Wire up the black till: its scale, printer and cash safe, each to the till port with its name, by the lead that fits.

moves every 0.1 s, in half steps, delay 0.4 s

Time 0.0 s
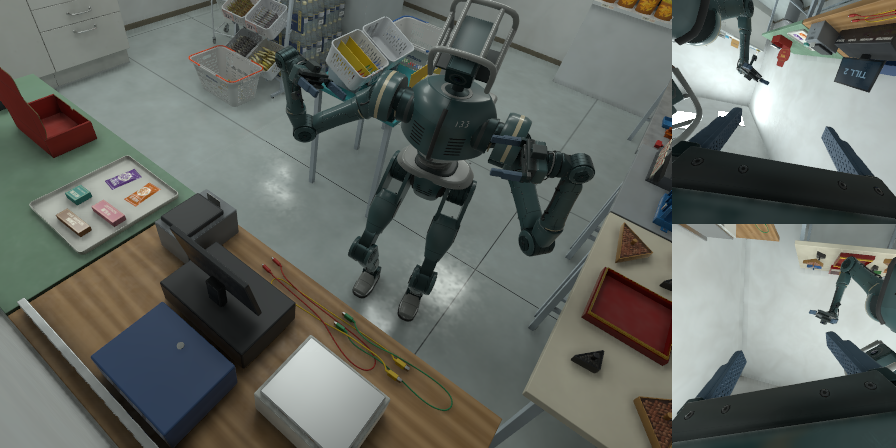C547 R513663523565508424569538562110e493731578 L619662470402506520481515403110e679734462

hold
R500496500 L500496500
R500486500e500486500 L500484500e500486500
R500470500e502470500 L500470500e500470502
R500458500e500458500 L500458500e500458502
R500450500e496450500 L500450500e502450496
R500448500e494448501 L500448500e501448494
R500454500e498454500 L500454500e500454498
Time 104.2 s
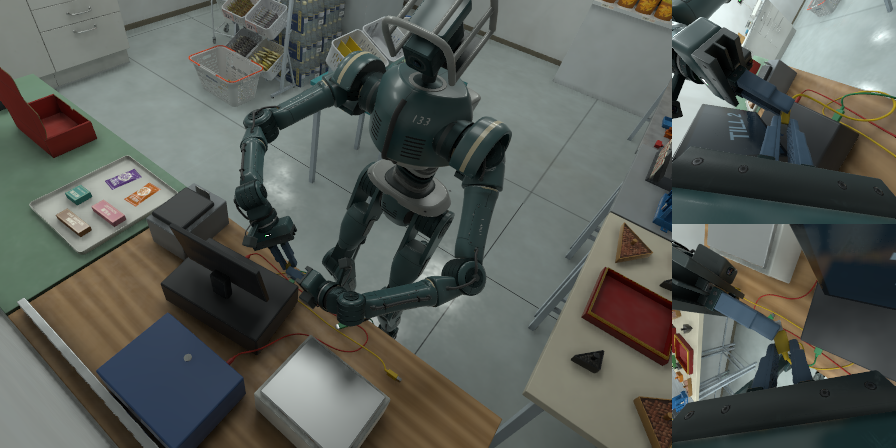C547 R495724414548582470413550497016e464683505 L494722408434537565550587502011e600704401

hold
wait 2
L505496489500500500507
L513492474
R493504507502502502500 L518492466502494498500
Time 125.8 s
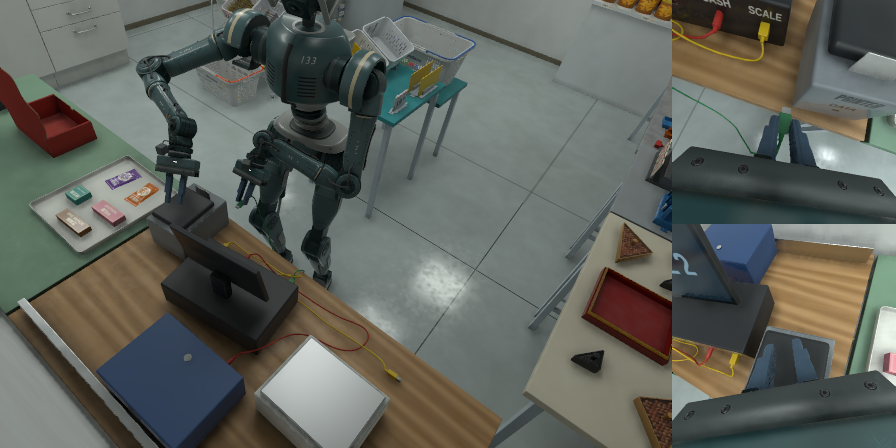C547 R406727465495571430400500508023e370684567 L446752495471582451413500550016e532730506

R500508500 L451512510
L475506497
hold
hold
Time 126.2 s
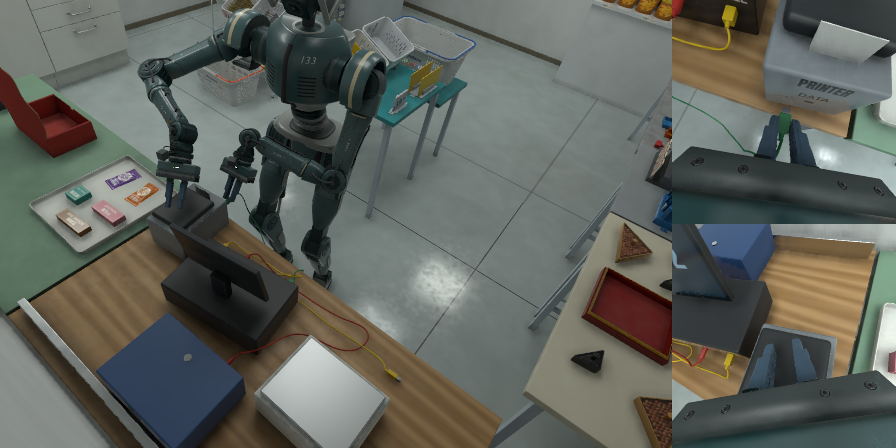C547 R405732465494570429400500508023e370687568 L433757501471582450414500551016e520729511

hold
hold
hold
hold
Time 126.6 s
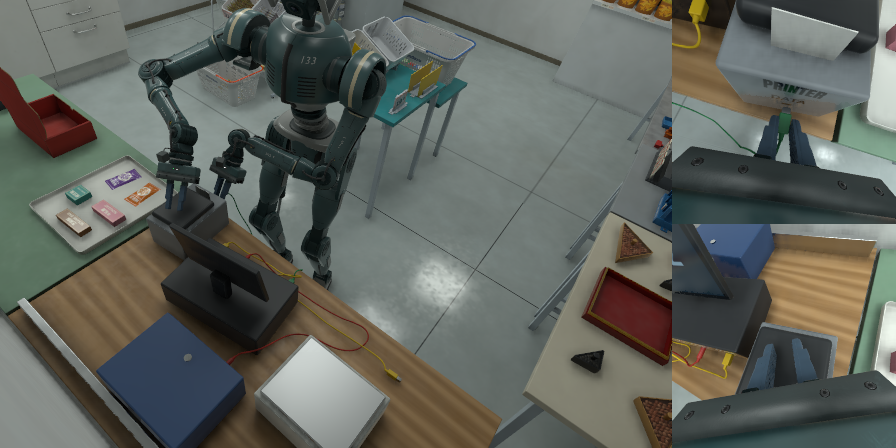C547 R405733465494570429400500509023e371687568 L426758502470582451415500552016e514728512

hold
R500504500
R500512500
R500520500
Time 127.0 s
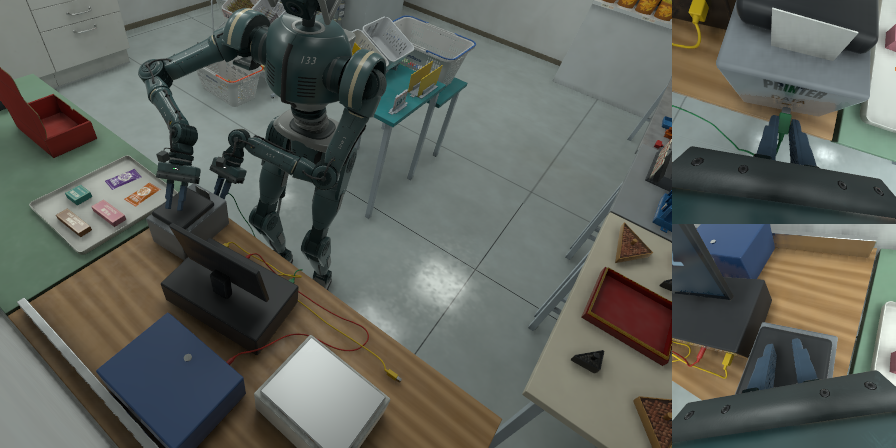C547 R405733465494570429400500508023e371687568 L426758502470582451415500552016e514728512

R500522500
R500520500
R500520500
R500524502
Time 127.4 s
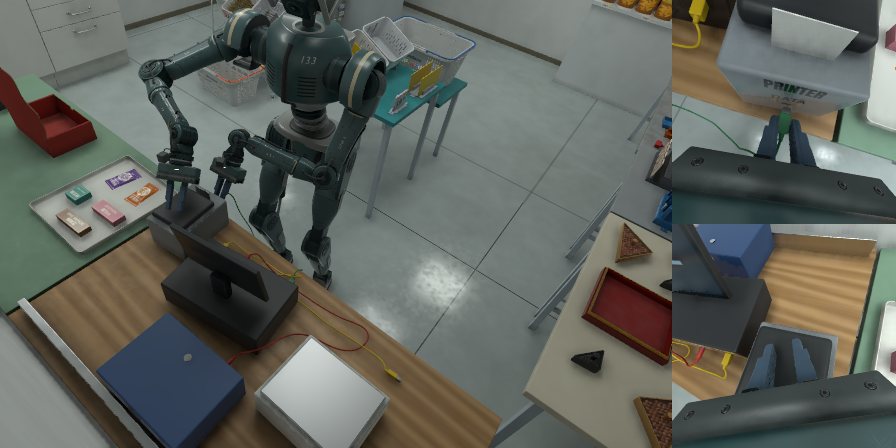C547 R405734465494570429400500509023e371688568 L426758502470582451415500552016e514728512

hold
R497526504506500501500
R497526504
hold
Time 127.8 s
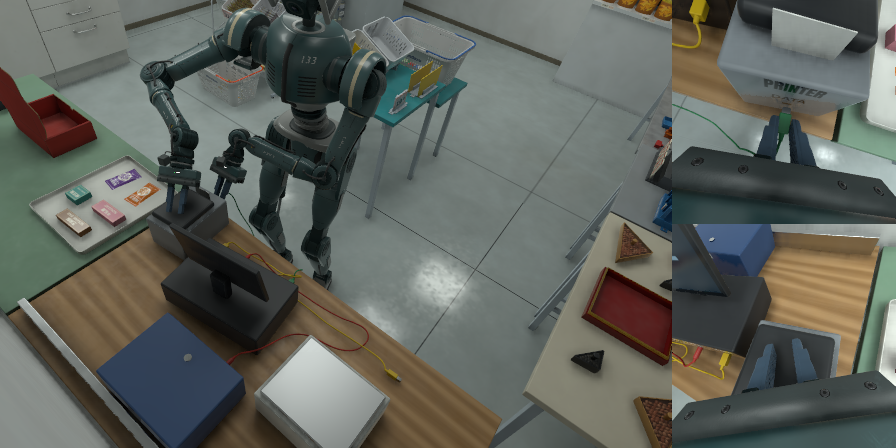C547 R405736464494569428400501508023e371689568 L426758502470582451415500552016e514728512

hold
hold
L497500494
L494498487
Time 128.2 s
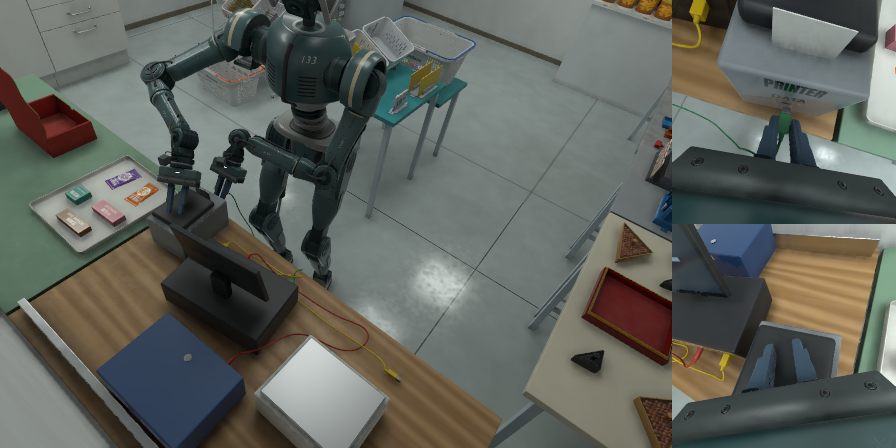C547 R406736464495569427400501508023e371690568 L426758502470582451415500552016e514728512

R497528504 L490498481
L488500481
L487500479
L485500476
L483500476
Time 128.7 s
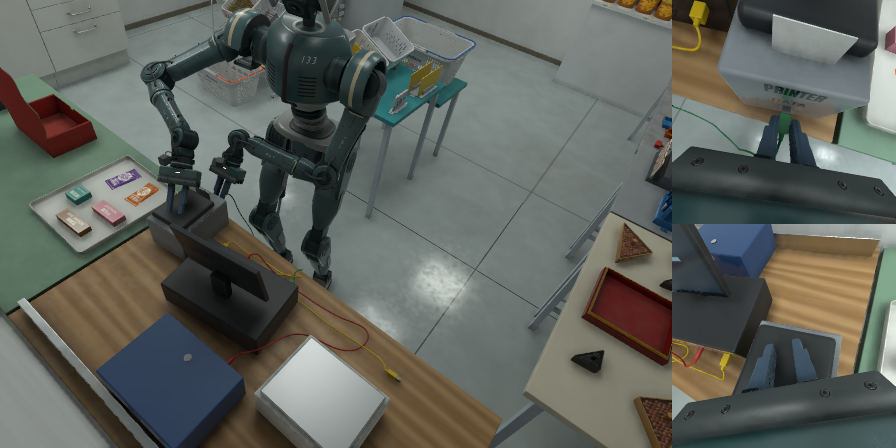C547 R406736464495568427400501508023e371690568 L426758501470582451415500552016e514728512

L485500478
L485500476
L482502472
hold
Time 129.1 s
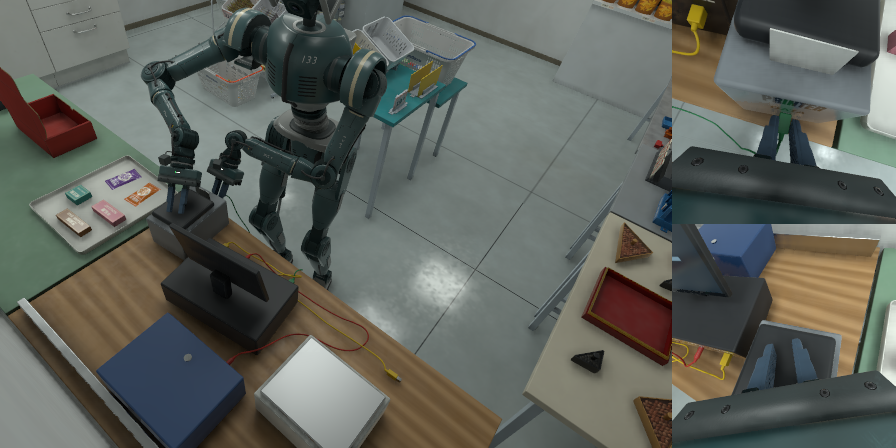C547 R406736464495568427400501508023e371690568 L425758499471583452414500552016e513727511

R496530500 L482502472
hold
L482502470
hold
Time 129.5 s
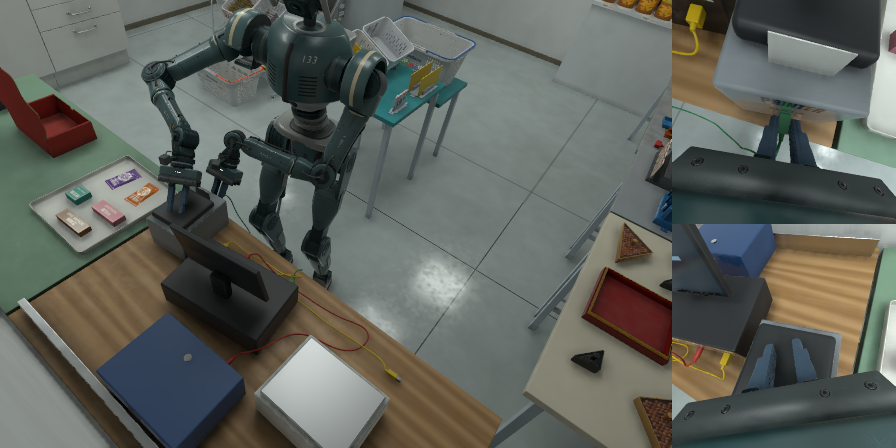C547 R406736465494568427400501508023e371690568 L424758499472584453414501552016e512727511

hold
hold
L492500481
L494500487
L495500489
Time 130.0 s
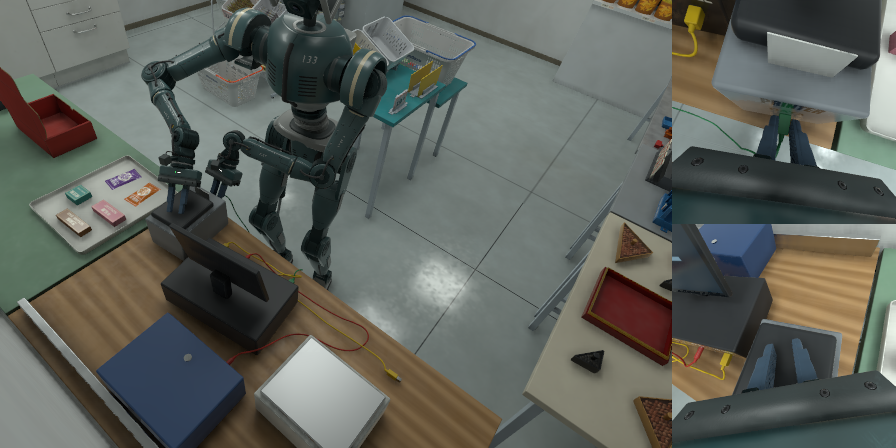C547 R406736464495568427400501508023e372690568 L424758498472584453414500552016e511727511

hold
hold
L499500494
L502500498
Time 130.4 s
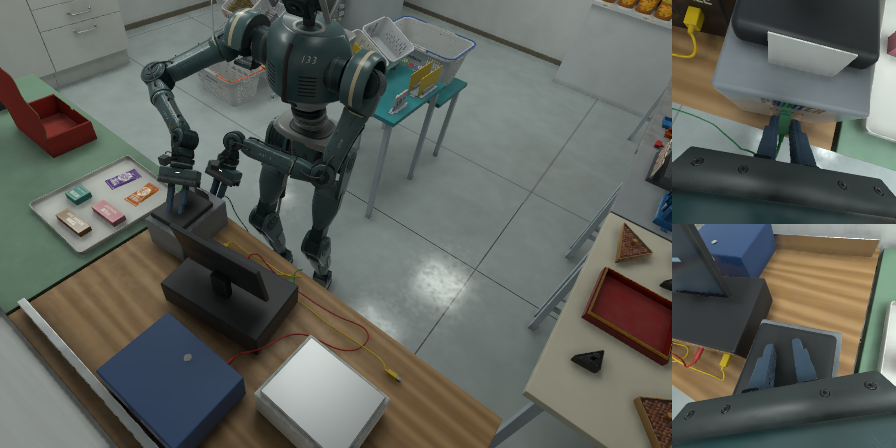C547 R406736464495568427400501508023e371690568 L424758498471583453414500552016e512727511

L502500500
hold
hold
R499516506 L502500498
R499502508 L500500498500500500516
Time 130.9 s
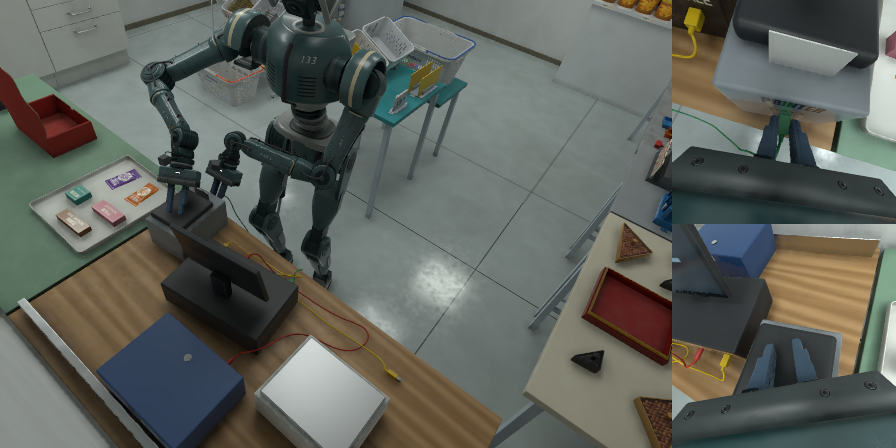C547 R406736464495568427400501508023e371690568 L424758498470582452415500552016e512727511

R508482515506494503500
R521462526506484503500 L502498498
R544464549508472503500 L504486503
R565482571511464505500 L507472507
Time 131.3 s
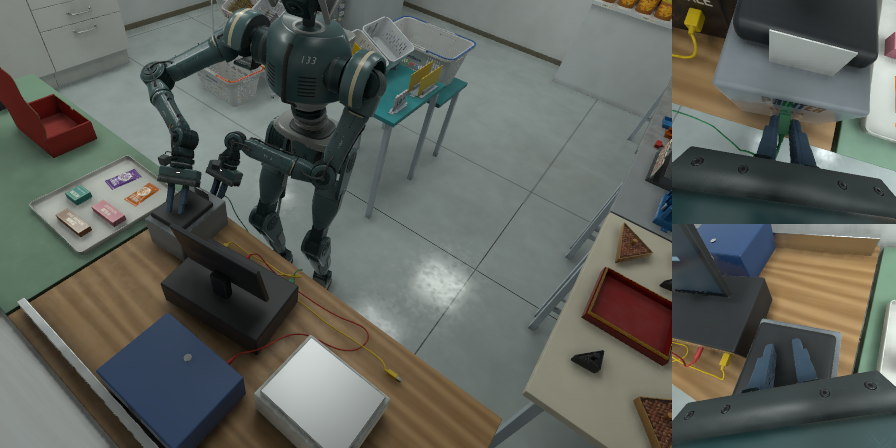C547 R406736465495569428400501508023e371690568 L424758498470582451415500552017e513727511

R577502583511458505500e484478532 L519454508500510500500
R579514585513454505500 L535440504500522498500
R578526581513452505500 L555440491502536498500
R578536581513452505500 L570446477502548498500e582488432
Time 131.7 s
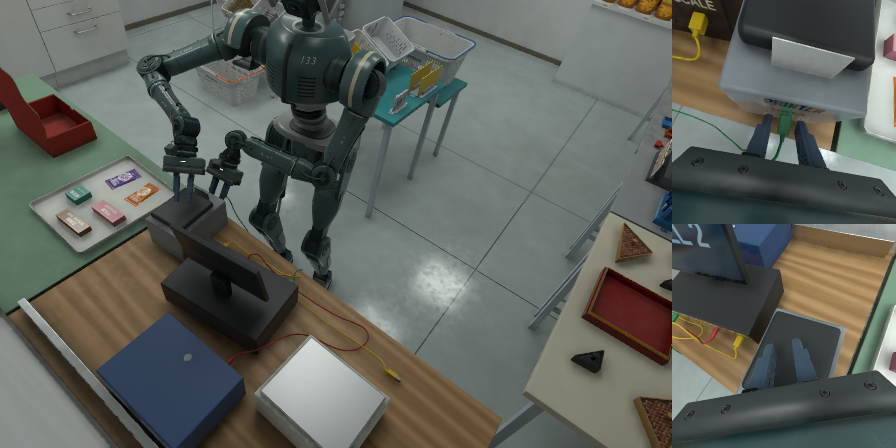C547 R412730473503573432400498493023e369685571 L424756498470582451415500552032e513727511

R582558595517448506500 L574442449502550500500
R581554585511448505500 L570448449508552497500
R567554572509456505500 L568452443510548497500
R554554564509466505500 L561450438506544499500
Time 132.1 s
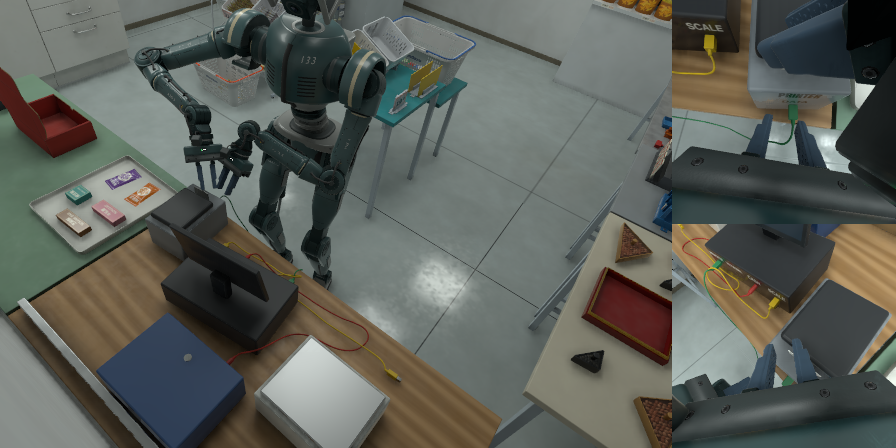C547 R428731489522579442408497461023e366681576 L434746500462583458428502569032e520727506

R530528531502478504500e505506489 L555470457506540497500
R514512514502488502500e501496492 L543482469504530500500
R504504503 L526490481504520500500
L513494490502510500500
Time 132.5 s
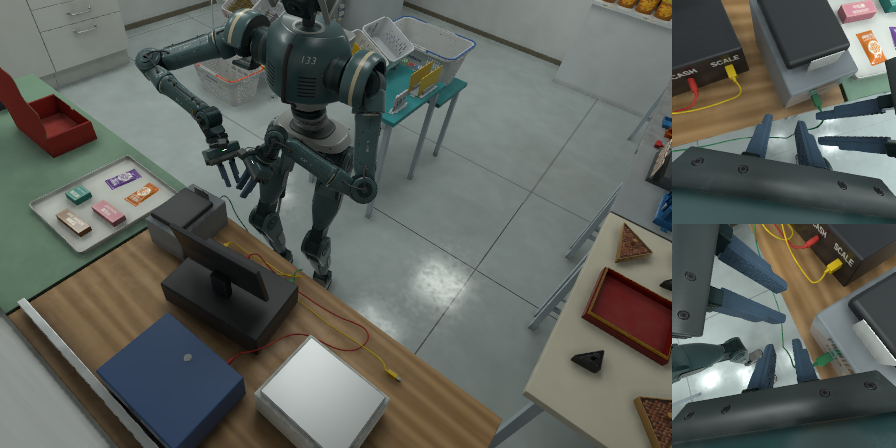C547 R443741506537584460426500433023e366683576 L450735489451584476460502591032e542721491

hold
hold
hold
hold
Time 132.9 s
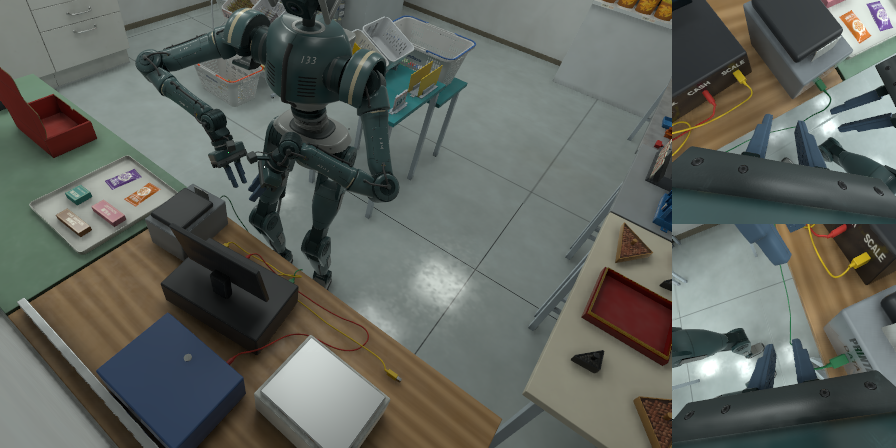C547 R446744509539585464432500427023e367683575 L458731483448585489479500598032e556713484

hold
B501502500
B502504500
B503507500
B503510500
B504513500
B506516500
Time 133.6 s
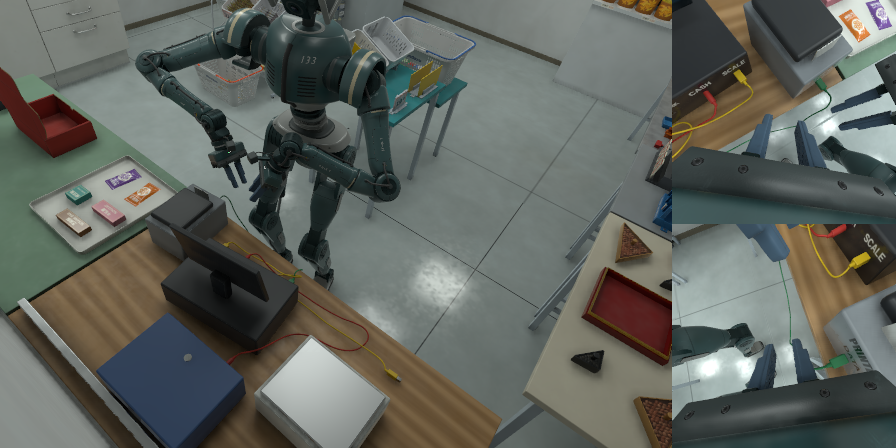C547 R446744508539585464431500427023e367683575 L458731483448585489480500598032e557712484

B508519500
B508521500
B509523500
B510525499
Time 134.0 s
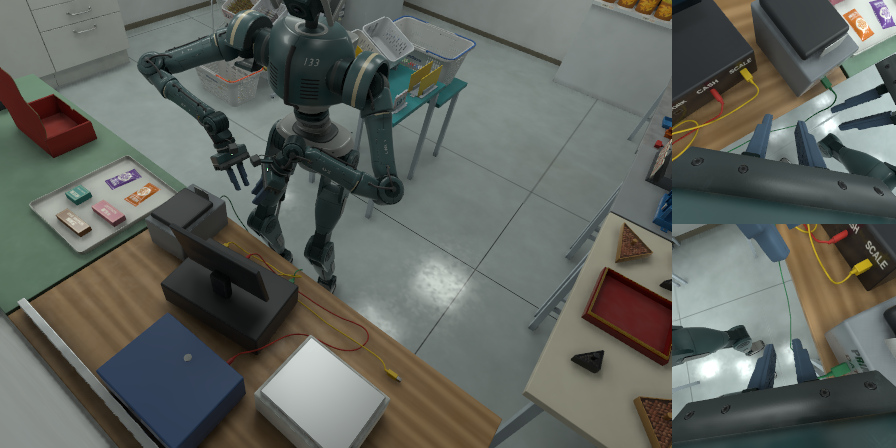C547 R449744505539585464431500427023e370683571 L461731480448585489480500598032e560712481

B511528499
B511530500
B512532500
B513533500
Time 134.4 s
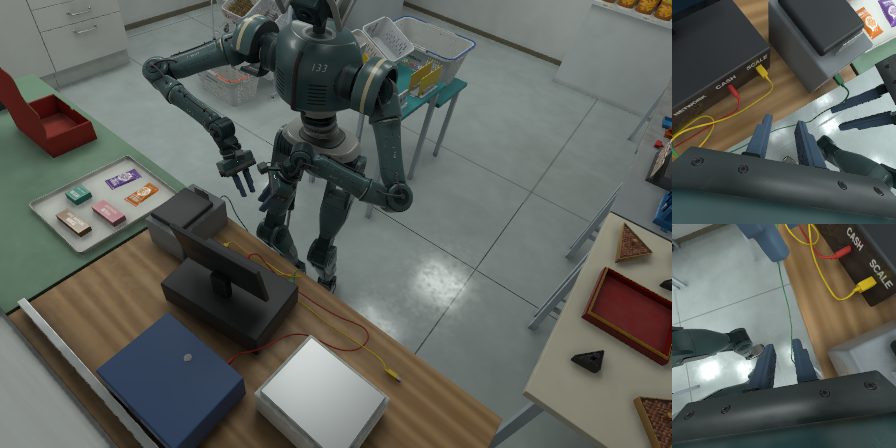C547 R455744498539585464431500427023e376683564 L468731472448585489480500598032e566712473

B514535500
B514536500
B514538499
B514538499
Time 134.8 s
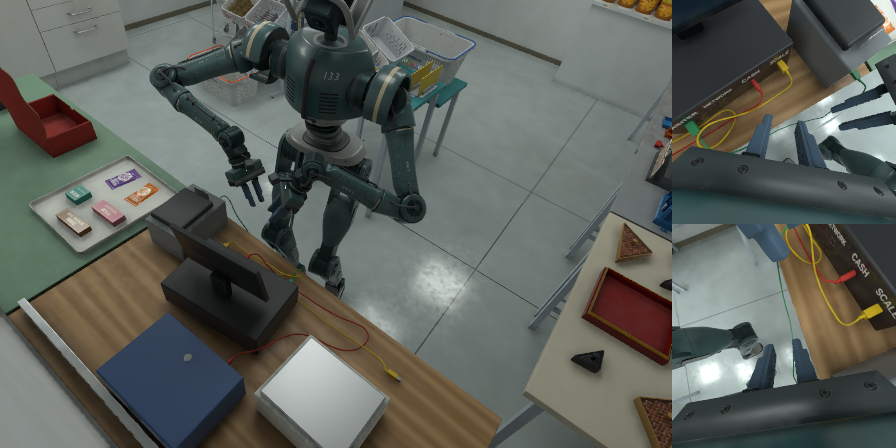C547 R464744488539585463431500427023e385683554 L476731462448585489480500598032e575712463

B515539500
B516540500
B515539500
B515539500
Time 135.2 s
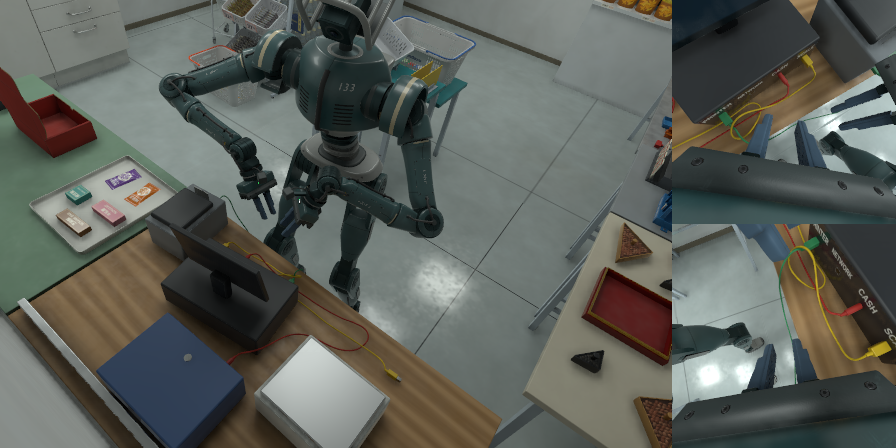C547 R475744475539585463431500427023e396683541 L487731449448585489480500598032e586712450

B515539500
B515539499
B515538499
B514537500
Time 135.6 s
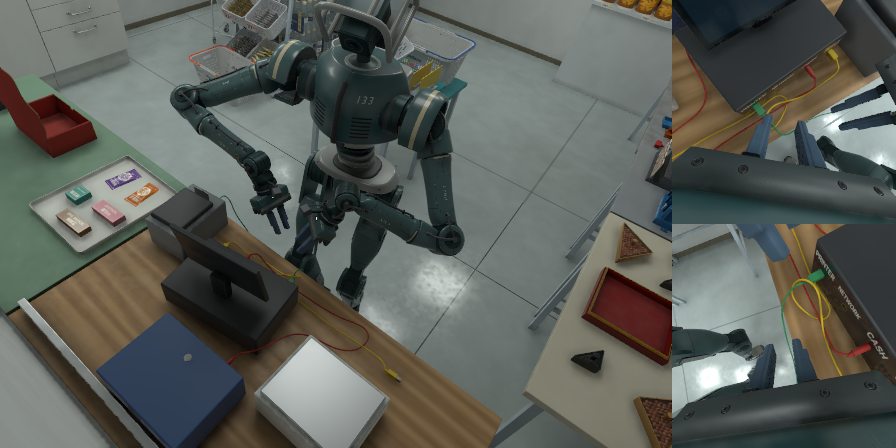C547 R487744460539585463431500427023e408683527 L499731435448585489480500598032e598712436

B514536500
B514535500
R500500500 B513533500
B512532500
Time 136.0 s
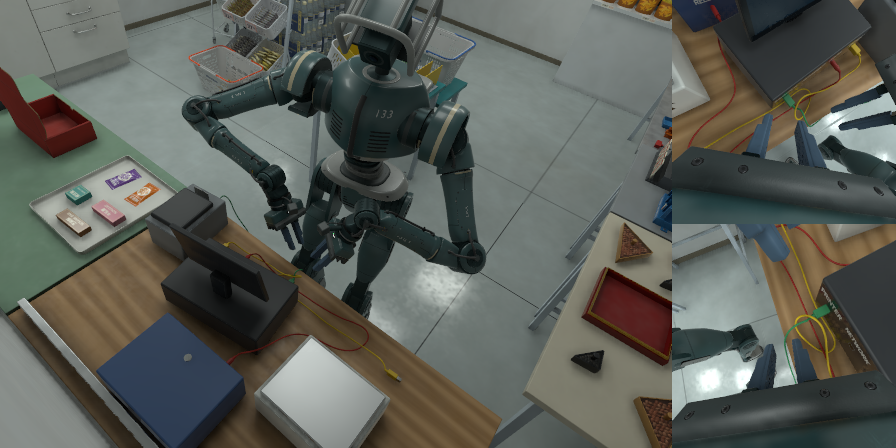C547 R499744447539585463431500428023e420683513 L511731421448585490480500598032e610712422

B511530499
B511528499
B510526500
B509523500
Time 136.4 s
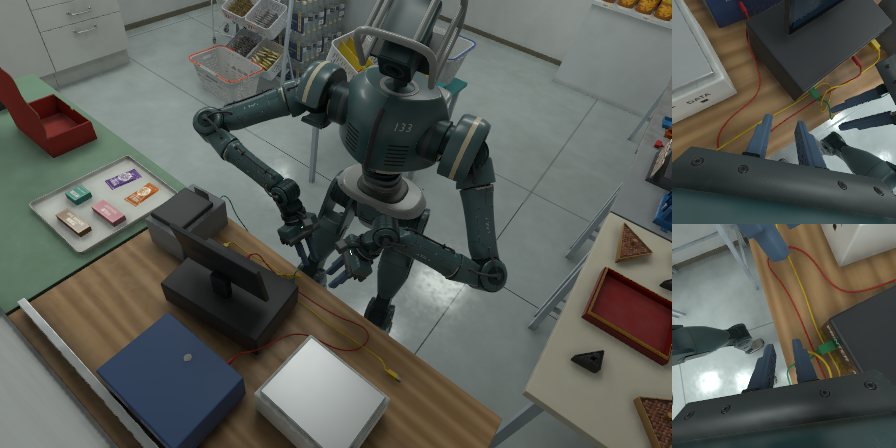C547 R509744434539585463431500428023e431683501 L522731408448585490480500598032e620712409

B508521500
B507518500
B506516500
B505513500
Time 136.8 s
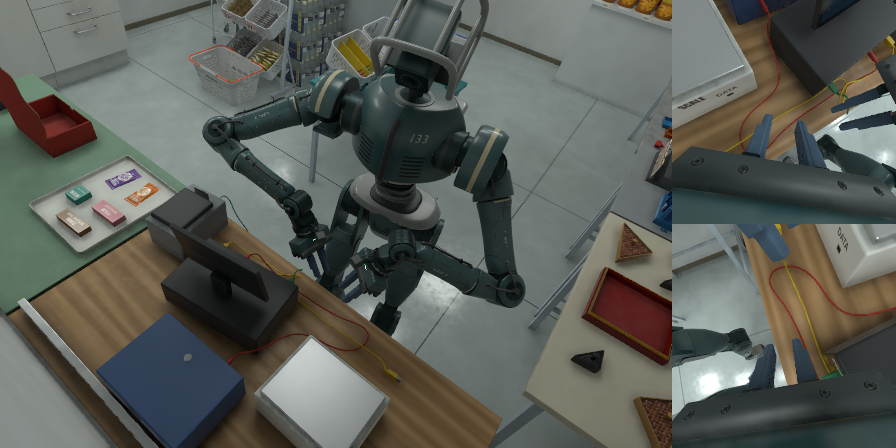C547 R518744424539585463431500428023e439683491 L530731398448585490480500598032e629712399

B504510500
B502507500
B501504500
hold
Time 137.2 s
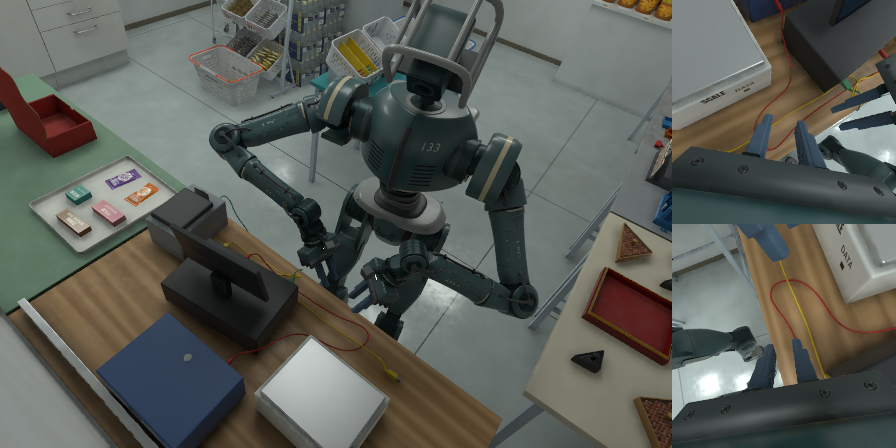C547 R523744418539585463431500428023e445683484 L536731392448585490480500598032e634712392

hold
L511510491500508502497
L525524477501520506500
L544540460503534510500
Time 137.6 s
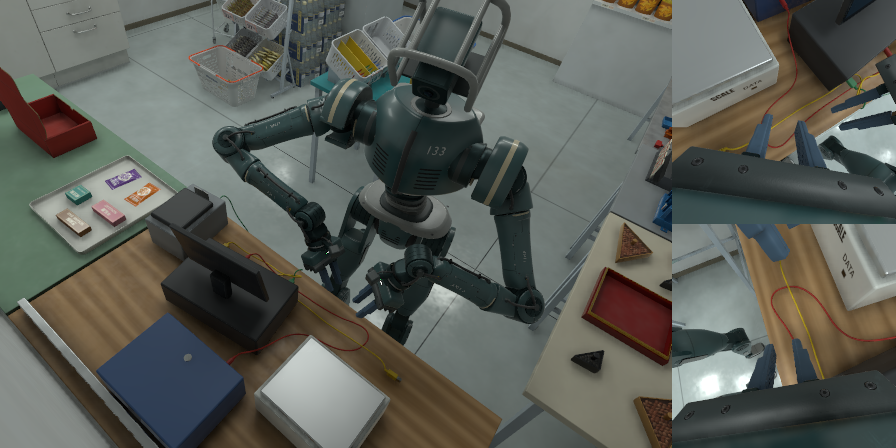C547 R526744415539585463431500428023e447683482 L538731389448585490480500598032e637712390

L558554449504546514500
L565558442504550516500
L569558439502550516500
L569558439502550516500
